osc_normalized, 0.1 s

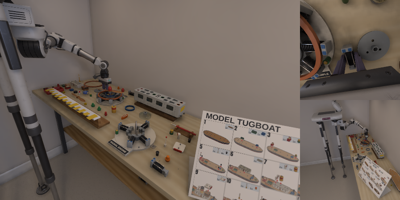R 703 45 19, 0 -1 -100, -4 100 -1, 27. Base. Camera -35 -945 501, 75 52 -41, 60 -80 8

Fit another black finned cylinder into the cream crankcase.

[0.000, 0.000, 0.006, 0.000, 0.000, 0.000, 0.68, 0.000, 0.000, 0.000]
